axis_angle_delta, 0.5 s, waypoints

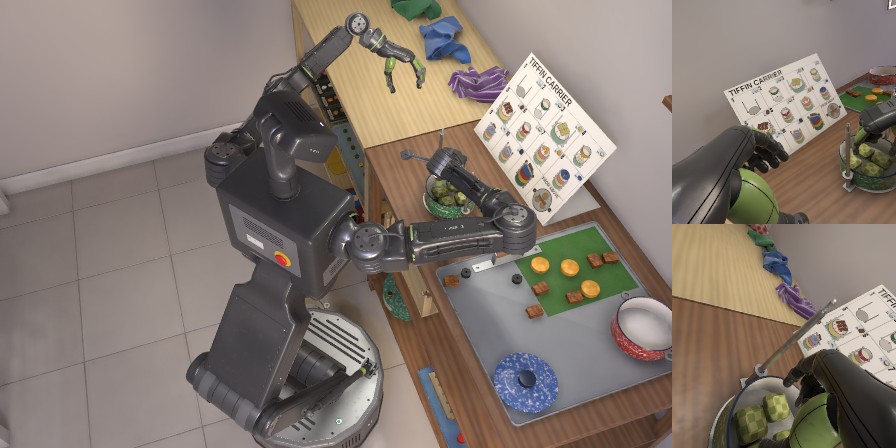R 491 -170 920, 10 3 -99, 97 24 11, 42, tips 15 7 124, 15 86 125, 6 43 74, -10 40 65, -21 39 59. L 607 39 1067, -23 -39 -89, -60 78 -19, 60, tips 15 -9 125, 21 -85 125, 4 -84 125, -12 -85 122, -27 -87 109. Base. Camera -630 -669 2286, 47 38 -80, 59 -81 -4

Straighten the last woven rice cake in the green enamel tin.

right position: 1.5 -0.8 0.5; rotation: 0.14 -0.07 -0.99 34.0; gripper: 4.1; thumb: 0.0 0.1 0.0; index: 0.0 -0.1 0.0; middle: 0.0 0.1 0.0; ring: 0.0 0.0 0.1; little: 0.0 0.1 0.0
left position: 0.0 0.0 0.0; thumb: 0.0 0.0 0.0; index: 0.0 0.0 0.0; middle: 0.0 0.0 0.0; ring: 0.0 0.0 0.0; little: 0.0 0.0 0.0
base: 0.0 0.0 0.0
